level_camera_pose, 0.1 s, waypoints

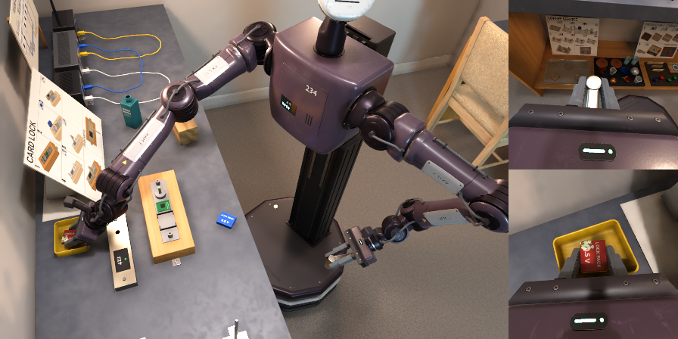R -481 1046 599, -70 71 -3, -4 -1 100, 42. L 295 1085 562, -79 57 -21, -25 0 97, 23. Base. Camera 1066, 4 77 64, 100 -5 0
R380761400430571497496499600042 L574771391421557479475500597023 B500500500

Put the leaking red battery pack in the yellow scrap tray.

R380761400430571497496500600051 L574771391421557479475500597000 B501500501
